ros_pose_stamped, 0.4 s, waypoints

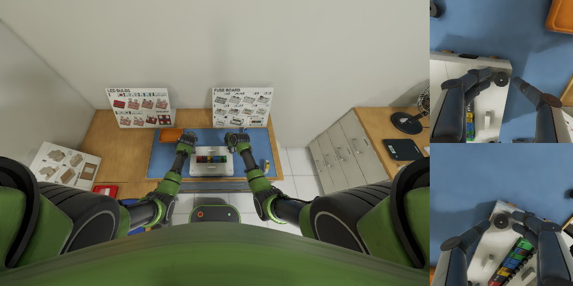R 538 -98 94, 0 0 -100, -86 -51 0, 36, tips 0 -27 145, 12 26 147, -12 26 146. L 536 146 94, 0 0 -100, 100 4 0, 36, tips 0 27 146, 12 -26 147, -12 -26 147. Base. Head 0 63. Camera 97 0 1027, 45 0 -89, 0 -100 0
right_pose: {position: {x: 0.5376, y: -0.0980, z: 0.0938}, orientation: {x: -0.868, y: 0.497, z: -0.001, w: 0.001}}
right_gripper: {position: 0.0358}
right_thumb: {thumb_x: 0.0000, thumb_y: -0.0273, thumb_z: 0.1455}
right_index: {index_x: 0.0115, index_y: 0.0257, index_z: 0.1466}
right_middle: {middle_x: -0.0115, middle_y: 0.0256, middle_z: 0.1462}
left_pose: {position: {x: 0.5356, y: 0.1455, z: 0.0935}, orientation: {x: -0.692, y: -0.722, z: 0.003, w: 0.000}}
left_gripper: {position: 0.0360}
left_thumb: {thumb_x: 0.0000, thumb_y: 0.0271, thumb_z: 0.1456}
left_index: {index_x: 0.0115, index_y: -0.0256, index_z: 0.1468}
left_middle: {middle_x: -0.0115, middle_y: -0.0262, middle_z: 0.1470}
base: {forward: 0.0000, left: 0.0000, turn_left: 0.000}
head: {pan: 0.001, tilt: 1.098}

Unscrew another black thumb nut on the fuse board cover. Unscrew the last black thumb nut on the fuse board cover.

right_pose: {position: {x: 0.5366, y: -0.0983, z: 0.0932}, orientation: {x: -0.869, y: 0.495, z: -0.003, w: 0.001}}
right_gripper: {position: 0.0202}
right_thumb: {thumb_x: 0.0000, thumb_y: -0.0162, thumb_z: 0.1435}
right_index: {index_x: 0.0115, index_y: 0.0171, index_z: 0.1451}
right_middle: {middle_x: -0.0115, middle_y: 0.0177, middle_z: 0.1452}
left_pose: {position: {x: 0.5358, y: 0.1456, z: 0.0921}, orientation: {x: -0.692, y: -0.722, z: 0.003, w: 0.001}}
left_gripper: {position: 0.0240}
left_thumb: {thumb_x: 0.0000, thumb_y: 0.0175, thumb_z: 0.1431}
left_index: {index_x: 0.0115, index_y: -0.0186, index_z: 0.1448}
left_middle: {middle_x: -0.0115, middle_y: -0.0186, middle_z: 0.1451}
base: {forward: -0.0002, left: 0.0000, turn_left: 0.000}
head: {pan: 0.017, tilt: 1.089}
